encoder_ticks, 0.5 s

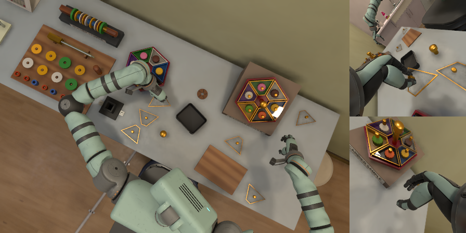R joints 96 99 -85 119 88 -56 62, 531 -333 127, 0 0 -100, 99 10 0, 37, tips 13 15 104, 20 63 105, 5 64 105. L joints 62 78 -37 108 145 -90 -28, 467 231 126, -1 -1 -100, 9 100 -1, 3, tips 13 -27 104, 13 -47 106, 6 -38 53. Torso joints 150. Base. Camera 256 75 1279, 15 5 -99, 46 -89 2
3136,3179,1082,3407,3054,1410,2752,37,13,15,104,20,63,105,5,64,105,2757,2939,1623,3272,3703,1022,1733,3,13,-27,104,13,-47,106,6,-38,53,150,0,0,2048

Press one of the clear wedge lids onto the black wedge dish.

3136,3179,1082,3407,3054,1409,2752,36,13,15,104,20,64,105,5,64,105,2732,2922,1627,3031,3676,1012,1662,0,15,-40,100,15,-34,101,6,-38,53,150,0,0,2048
